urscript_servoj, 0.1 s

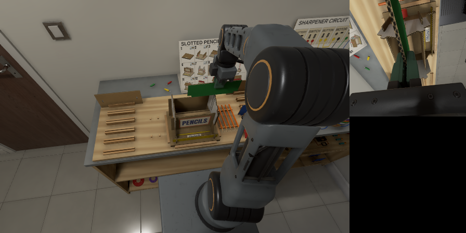R joints 12 8 107 0 65 79, 452 -83 307, 0 -1 -100, -100 1 0, 3. Torso joints 586. Base. Head -8 55. Camera 11 156 753, 57 -8 -82, -14 -99 0
servoj([0.2052, 0.1399, 1.8674, -0.0065, 1.1292, 1.3750])
rq_move(247)
set_torso([0.586])
set_base([0.000, 0.000, 0.0000])
set_head([-0.1410, 0.9590])

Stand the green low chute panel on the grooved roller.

servoj([0.0859, 0.1398, 1.8855, 0.0007, 1.1123, 1.4913])
rq_move(254)
set_base([0.000, 0.000, 0.0001])
set_head([-0.1421, 0.9589])
